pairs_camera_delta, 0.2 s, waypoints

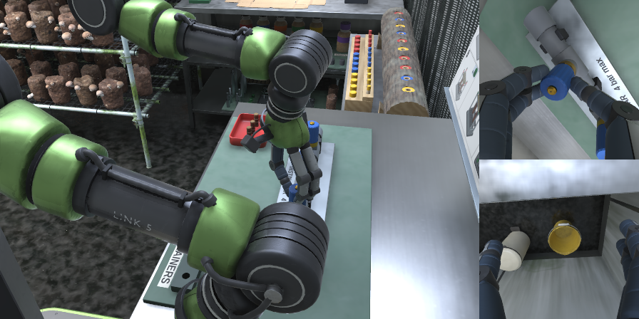R -20 261 548, 4 81 58, 98 9 -19, 126, tips 0 -75 146, 12 74 147, -12 74 147. L 97 55 779, 20 92 33, -48 -20 85, 22, tips 0 20 145, 12 -19 147, -12 -20 147. Base. Camera 617, -4 -81 -58

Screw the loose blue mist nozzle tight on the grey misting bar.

R: position x=+0 y=+0 z=+0 rotation rx=+0.0 ry=+0.0 rz=-0.1 | L: position x=+1 y=-1 z=-1 rotation rx=+1.6 ry=+31.3 rz=+22.4 grip=-15 thumb thumb_x=+0 thumb_y=-13 thumb_z=-4 index index_x=+0 index_y=+9 index_z=-3 middle middle_x=+0 middle_y=+8 middle_z=-3 | base forward=+1 left=+0 turn_left=+0.0
